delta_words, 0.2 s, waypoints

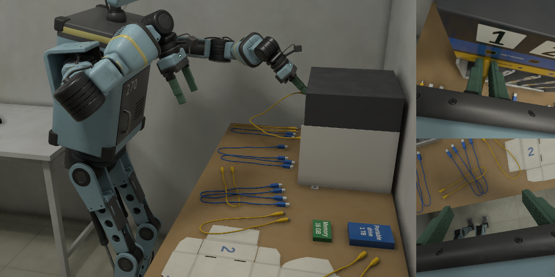R -66 417 1330, 38 92 -9, -24 0 -97, 110. L 350 535 1721, 68 71 -17, -25 0 -97, 11. Base. Camera 1632, -1 39 92, 100 2 0

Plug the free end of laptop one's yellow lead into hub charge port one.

R right 0 L left 2 up 1 away 1 tipaway 0 close 11 B500500500
